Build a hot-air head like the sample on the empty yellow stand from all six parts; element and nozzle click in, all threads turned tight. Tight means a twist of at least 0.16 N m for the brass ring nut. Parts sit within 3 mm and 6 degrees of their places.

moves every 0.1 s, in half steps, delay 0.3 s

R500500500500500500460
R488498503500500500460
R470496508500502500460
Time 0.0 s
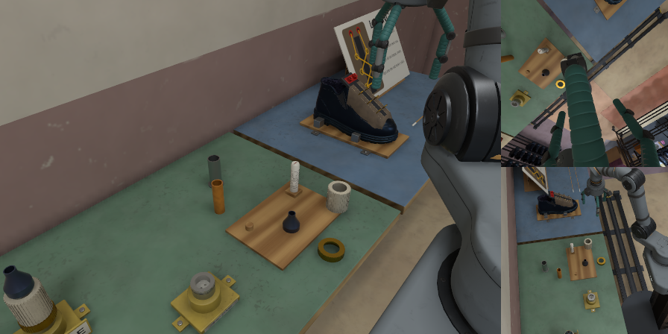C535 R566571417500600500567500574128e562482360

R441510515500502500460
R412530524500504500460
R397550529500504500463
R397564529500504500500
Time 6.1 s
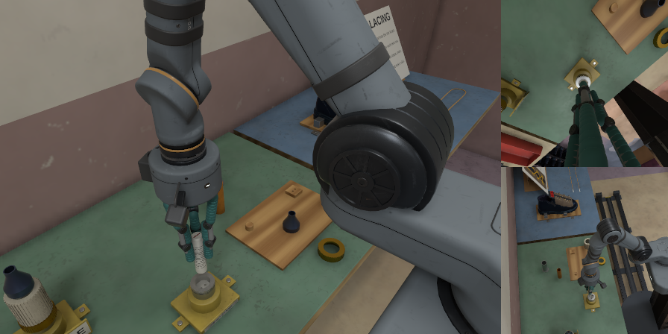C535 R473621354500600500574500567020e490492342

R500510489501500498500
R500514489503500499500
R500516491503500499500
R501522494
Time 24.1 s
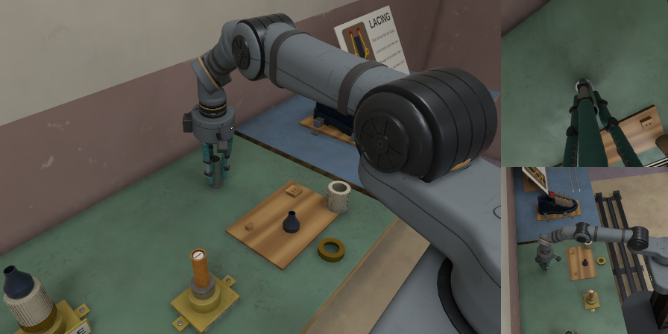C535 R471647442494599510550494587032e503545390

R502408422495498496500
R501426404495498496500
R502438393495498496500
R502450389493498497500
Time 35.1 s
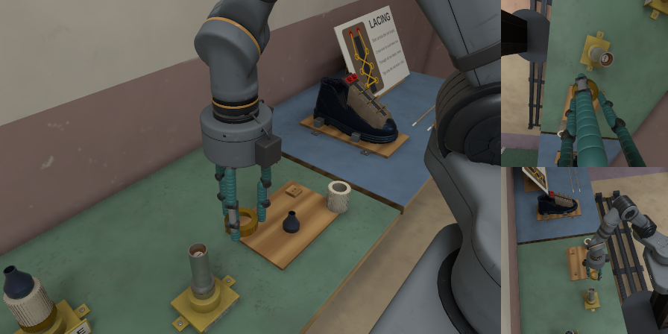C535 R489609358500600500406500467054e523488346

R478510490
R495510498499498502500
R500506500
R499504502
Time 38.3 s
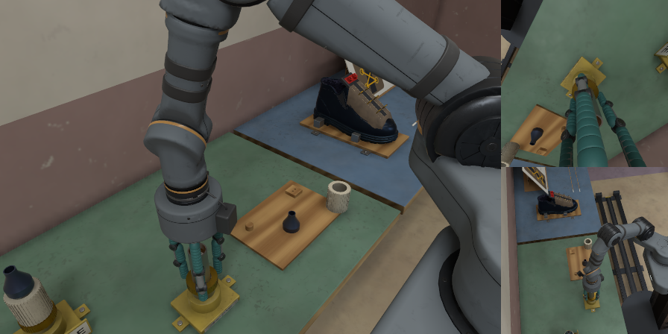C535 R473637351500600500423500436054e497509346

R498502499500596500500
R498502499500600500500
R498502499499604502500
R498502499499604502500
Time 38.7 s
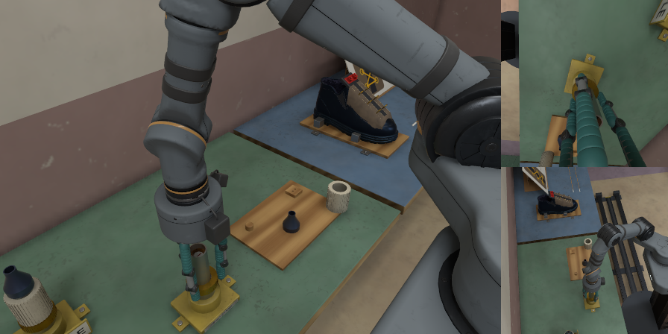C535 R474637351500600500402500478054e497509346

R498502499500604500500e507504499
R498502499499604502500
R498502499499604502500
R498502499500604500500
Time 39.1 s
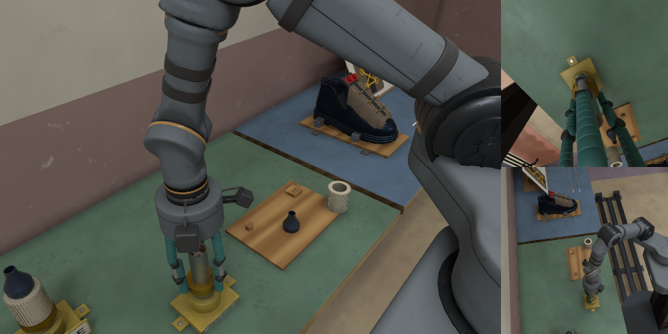C535 R474637351500600500415500553054e497509346

R498502499500604500500
R498502499501604503500
R498502499501602503500
R498502499500602500500e512506499
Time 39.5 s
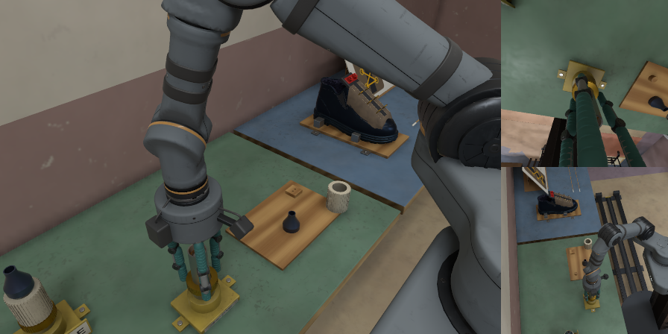C535 R474637351500600500479500598054e498510345

R498502499500604500500
R500502500499604502500
R500502500499604502500
R500502500502602501500
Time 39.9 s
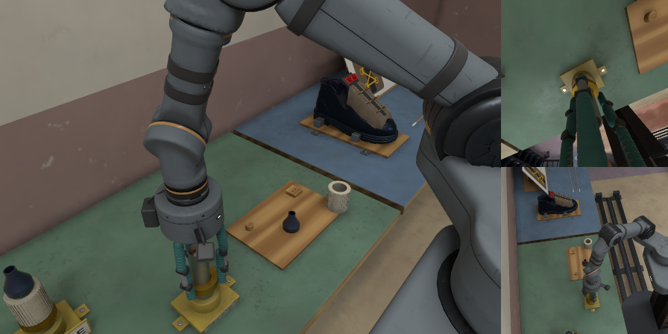C535 R474637351500600500554500584054e499510345

R500500500502602501500
R500500500501602503500
R500500500502602501500
R500500500502604501500
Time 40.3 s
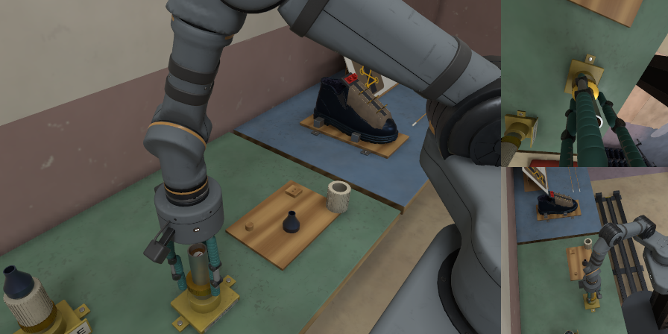C535 R474637351500600500598500521054e500511345

R500500500502604501500
R500500500502602501500
R500500500502602501500
R500500500502604501500
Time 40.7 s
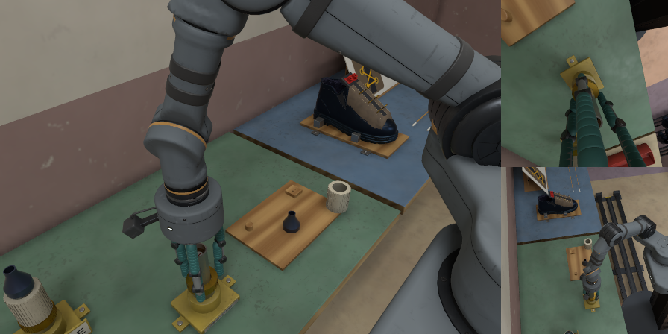C535 R473637351500600500584500445054e500511345

R500500500500596500500
R500500500500558500500
R500500500502520501500e511502496
hold
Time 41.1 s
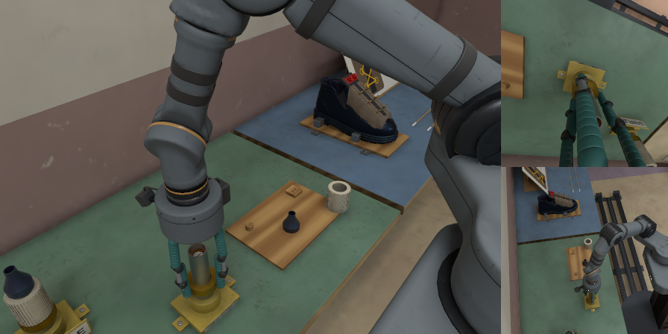C535 R473637351500600500513500401054e501511345

hold
R500500500500498500510
R500500500500492500507
R500500500502472501500
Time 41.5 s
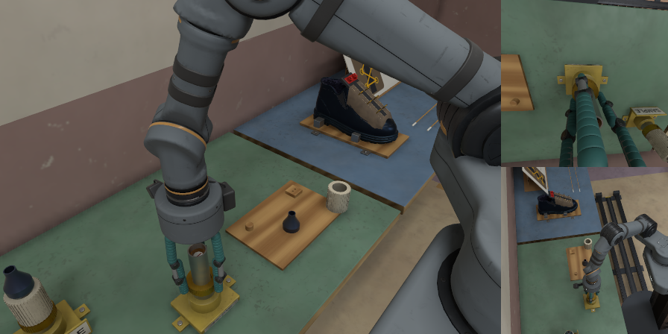C535 R473637351500600500504500400054e502512345

R500500500502450501500
R501500498500424500500
R500500500500404500500
R499500502500396500500
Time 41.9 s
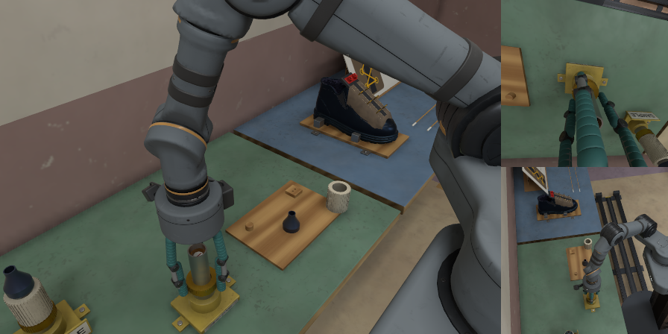C535 R474637351500600501520501402062e502512345

R500500500500392500500
R500500500500392500500
R500500500501392498500
R500500500501392498500
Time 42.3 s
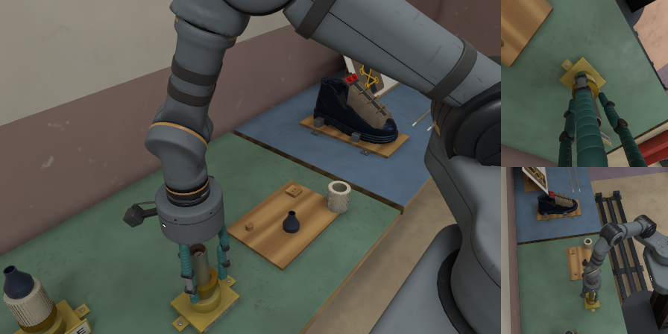C535 R474637351500600500580500440062e501511345

R500500500500392500500
R502500501500392500500
R500500500500392500500
R500500500500394500500
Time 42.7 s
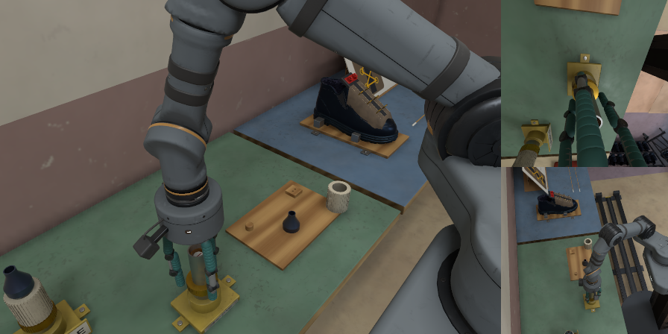C535 R473637351500600500596500528062e499510345

R500502500501394498500e503504499
R500500500501394498500
R502500501500392500500
R500500500500392500500
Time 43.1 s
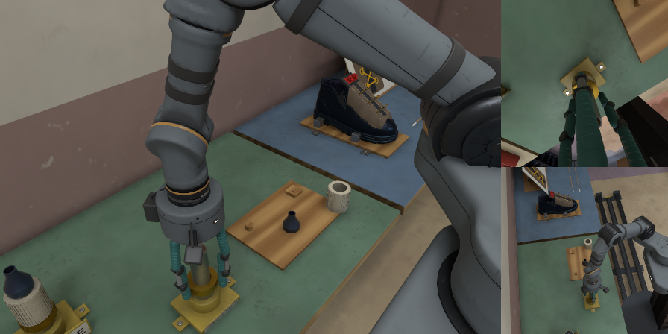C535 R474637351500600500554500584062e499510345

R497500501500394500500
R500500500501394498500
R500500500501394498500
R500500500500392500500
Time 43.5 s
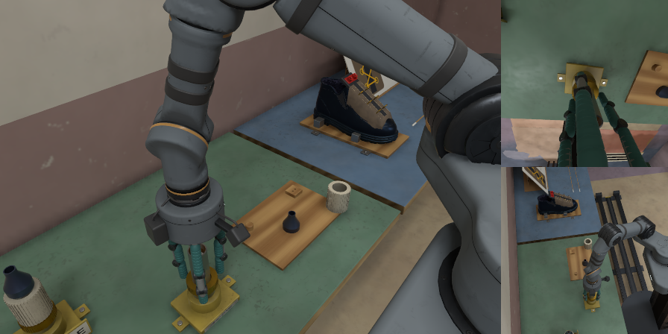C535 R473637351500600500465500594062e498510345

R500500500500392500500
R500500500500392500500
R500500500501392498500e501502498
R500500500501394498500
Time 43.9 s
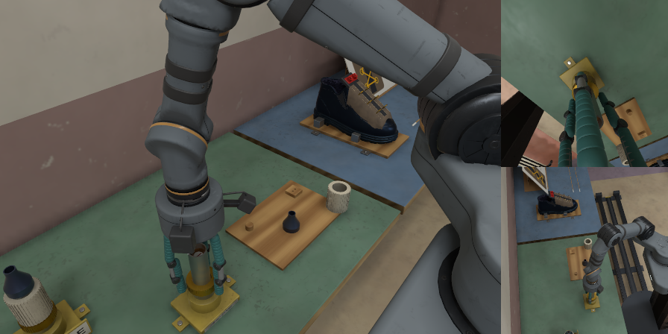C535 R474637351500600500412500547062e498509346

R500500500500394500500
R500500500500392500500
R500500500500400500500
R500500500500438500500
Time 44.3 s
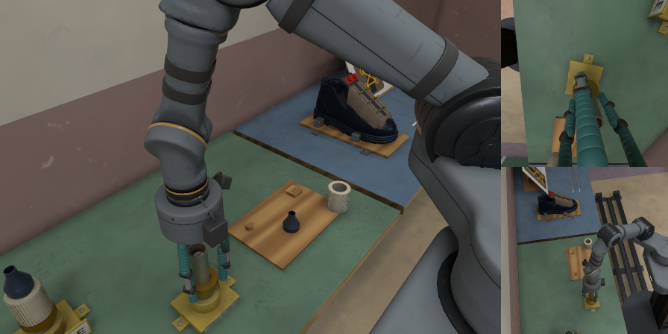C535 R474637351500600500405500467062e497510345

R500500500502478501500
hold
hold
R500500500500508500485
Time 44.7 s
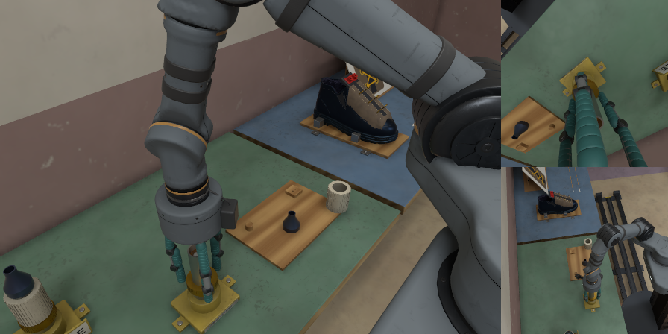C535 R474637351500600500440500420062e497509345

R500500500498516499500
R500500500498532499500
R499500502500550500500
R500502500500574500500
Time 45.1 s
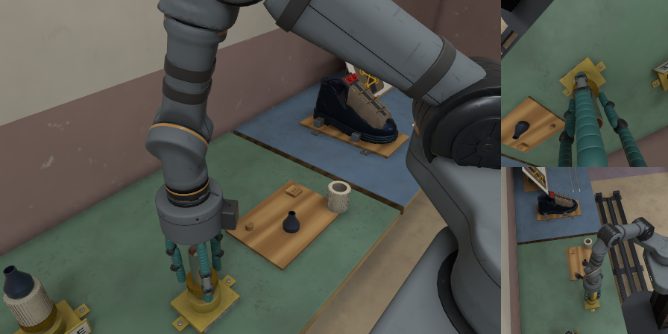C535 R474637351500600501437500423060e497509345

R500502500500596500500e504506500
R500502500500606500500
R500502500500606500500
R500500500500606500500
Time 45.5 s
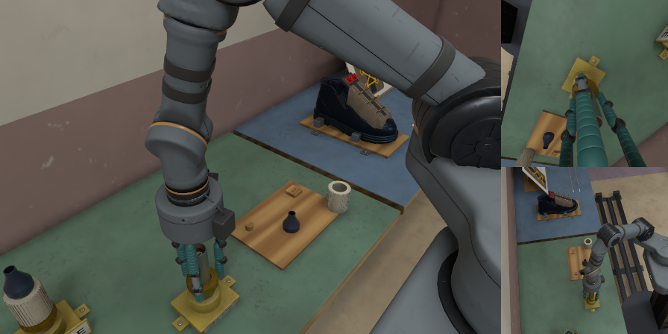C535 R474637351500600500409500459055e497509346

R500500500500606500500
R500500500500608500500
R500500500500608500500
R500500500500606500500e509506500
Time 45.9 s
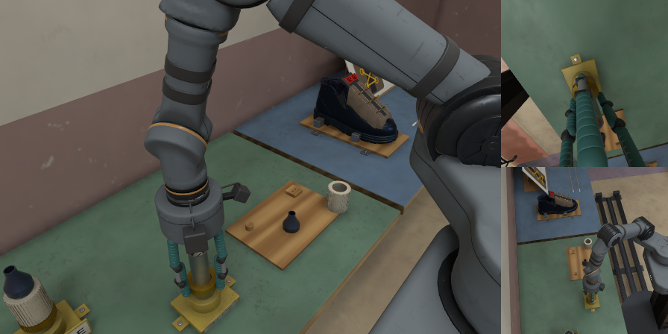C535 R474637351500600500408500538054e497510345

R500500500499606502500
R499500502499606502500
R499500502500608500500
R499500502500606500500
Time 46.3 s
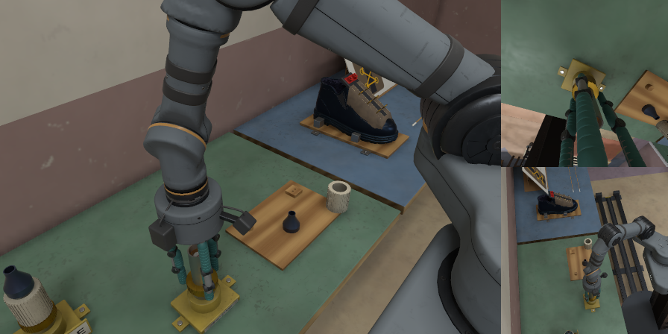C535 R474638351500600500465500594054e498510345

R499500502499606502500
R499500502501608503500
R499500502502606501500
R499500502500606500500
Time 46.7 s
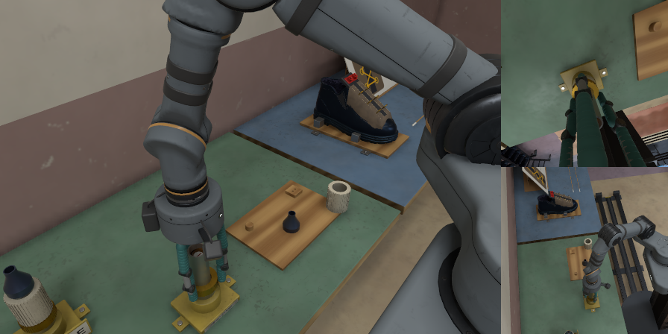C535 R474638351500600500544500590054e499510345

R499500502502606501500e508502497
R499500502502606501500
R499500502502604501500
R499500502502606501500
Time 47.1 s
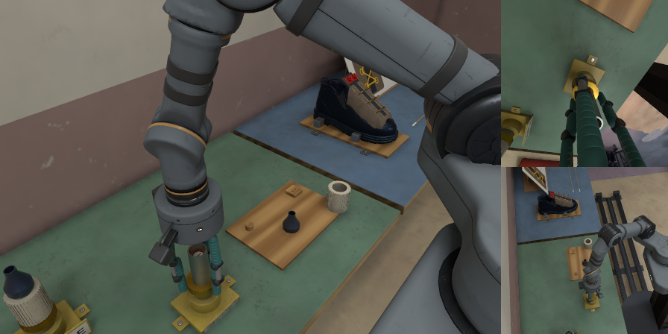C535 R474638351500600500596500529054e499511346

R499500502502606501500
R499500502502606501500
R499500502502606501500
R499500502502606501500e512506497
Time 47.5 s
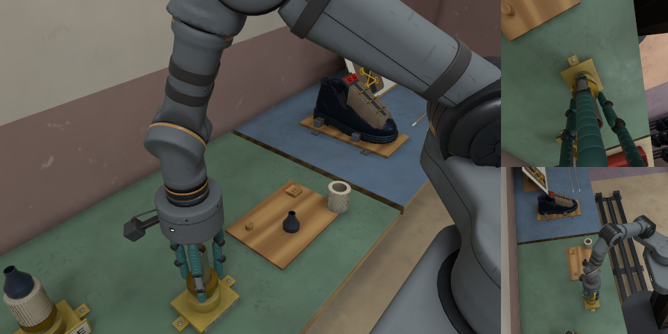C535 R473638351500600500587500450054e500511345

R499500502502598501500
R499500502502560501500
R499500502502520501500
hold
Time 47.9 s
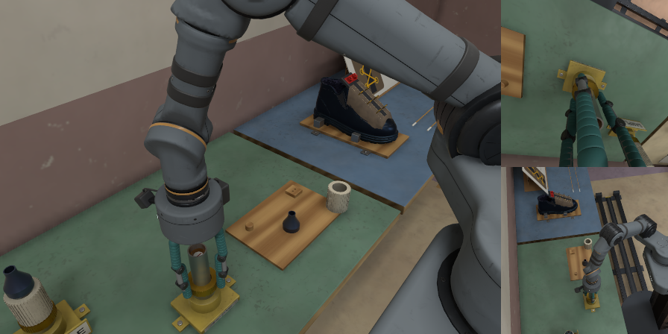C535 R473638351500600500524500403054e501512345

hold
R499500502502496501510
R499500502502490501507
R499500502502472501500
R500500500500450500500
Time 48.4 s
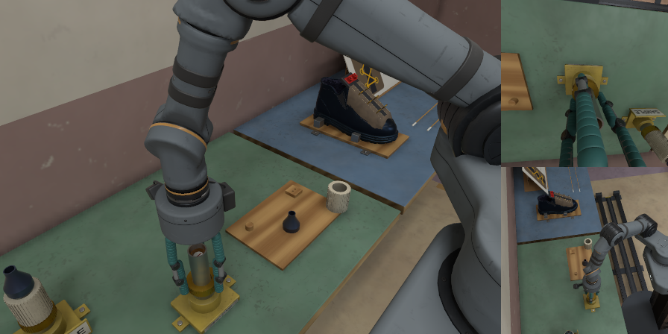C535 R473638351500600500506500400054e502512345

R501500498501424498500
R501500498501404498500
R500500500500394500500
R500500500500394500500
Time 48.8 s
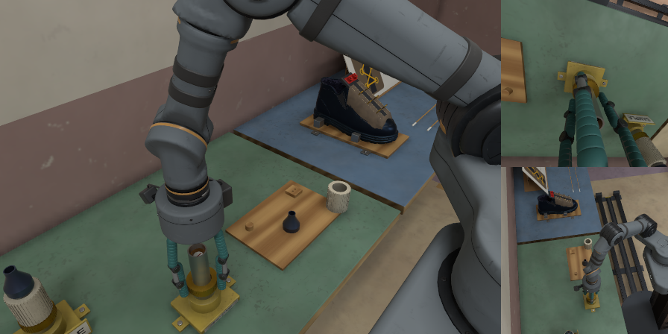C535 R473638351500600500534500406062e501512345

R502500501500394500500
R500500500500392500500
R498500499500394500500
R500500500501394498500
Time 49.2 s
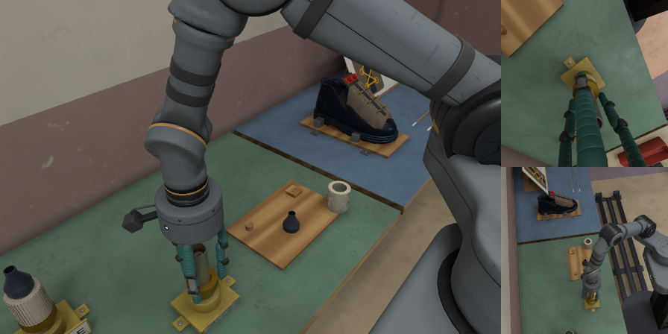C535 R473638351500600500591500460062e500511345

R500500500501394498500
R500500500500392500500e502504501
R499500502500392500500
R502500501500394500500
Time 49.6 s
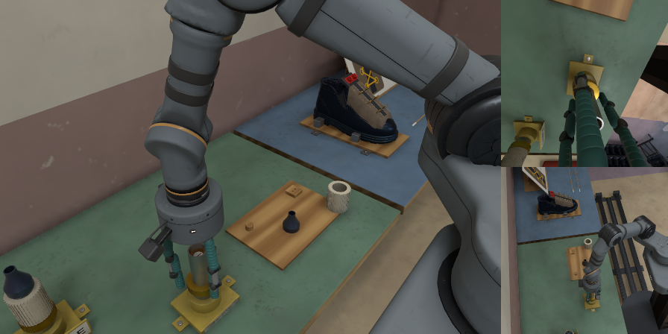C535 R473638351500600500596500529062e499511345

R500500500500394500500
R498500499500394500500
R500500500501394498500
R502500501501394498500
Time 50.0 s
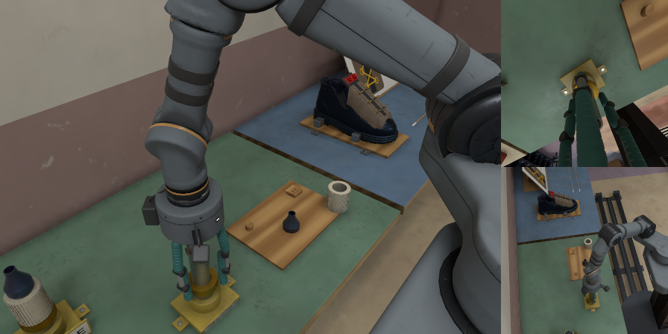C535 R474638351500600500534500594062e499510346

R500500500500392500500
R500500500500394500500
R500500500501394498500
R500500500501394498500e501502498
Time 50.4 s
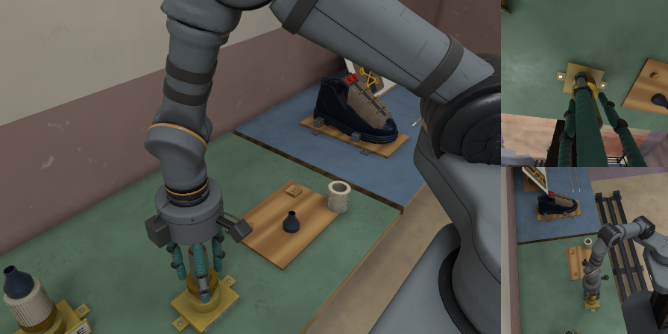C535 R473638351500600500464500593062e498510346

R500502500500392500500
R500500500500392500500
R500500500500392500500
R500500500500394500500
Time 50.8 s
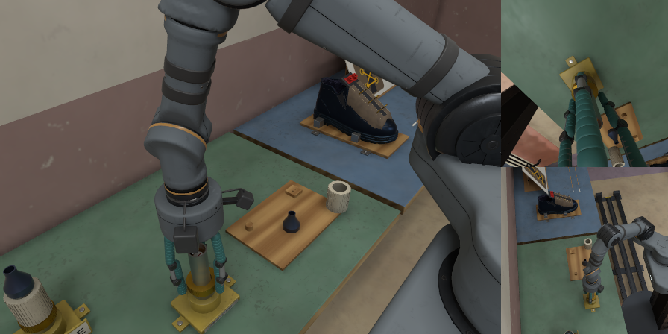C535 R473638351500600500407500538062e497510346

R500500500501394498500
R500500500503400499500
R500500500500438500500
hold
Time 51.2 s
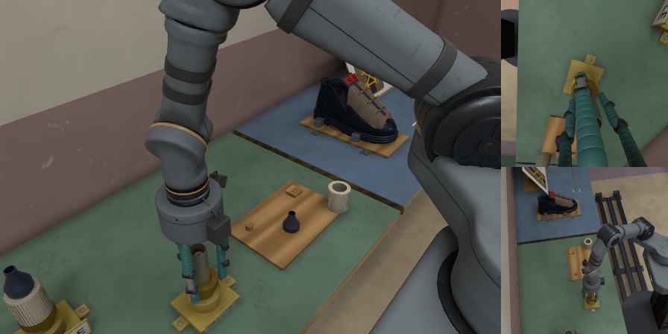C535 R473638351500600500409500458062e497510346

hold
hold
R500500500502506501485
R500500500500514500500
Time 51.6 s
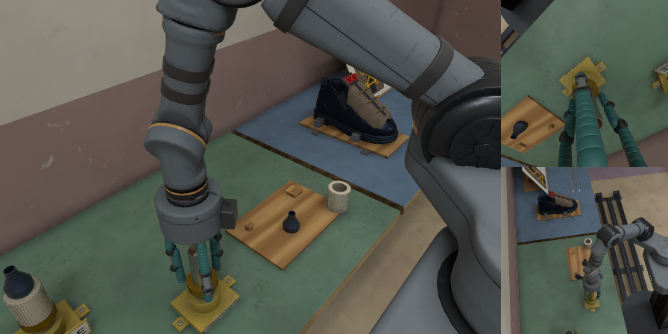C535 R473638351500600500439500421062e496509346

R500500500500532500500
R500500500500550500500
R499500502500576500500
R499500502500598500500e506506501
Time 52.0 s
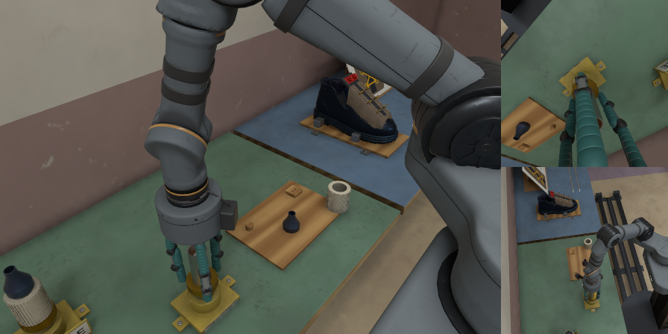C535 R473638351500600500435500424056e496509346

R497500501500606500500
R497500501499606502500
R497500501499608502500
R497500501499606502500
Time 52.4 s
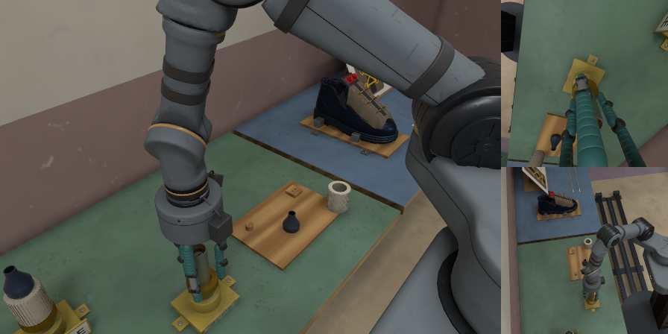C535 R474638351500600500405500470055e497510346

R497500501499606502500
R497500501502606501500e508506497
R497500501502606501500
R499500502501606503500
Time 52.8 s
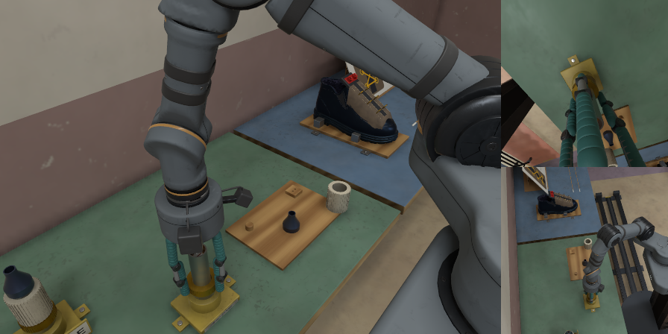C535 R474638351500600500418500557055e497510346

R499500502501606503500
R499500502501608503500
R499500502502608501500
R499500502502606501500
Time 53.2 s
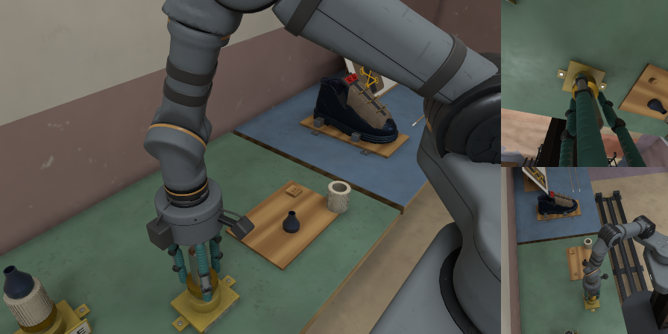C535 R474638351501600500485500599055e498511346

R499500502502606501500
R499500502502606501500
R499500502502606501500
R499500502502606501500
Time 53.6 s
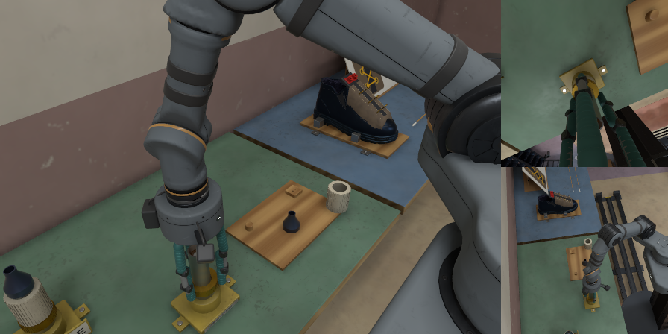C535 R474638351500600500563500578055e499511346

R499500502502606501500
R499500502502608501500
R499500502502608501500
R499500502502606501500
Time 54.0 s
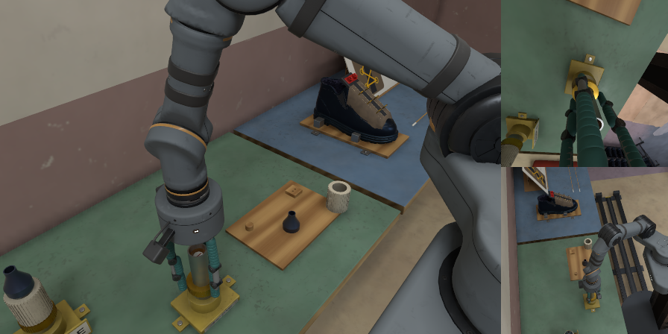C535 R474638351500600500598500518055e499511346

R499500502500606500500
R499500502500606500500
R499500502500608500500e512508499
R499500502500600500500
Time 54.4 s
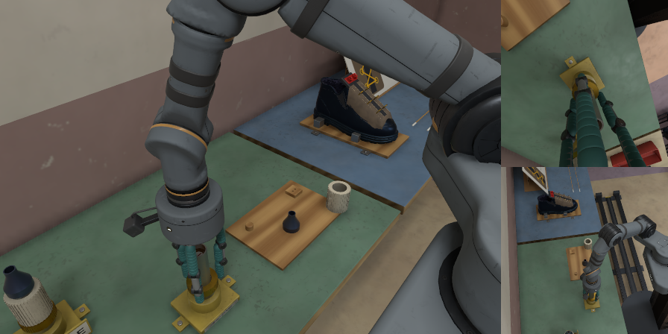C535 R473638351500600500580500440055e500511346

R499500502500560500500
R499500502500520500500
hold
R499500502500500500500
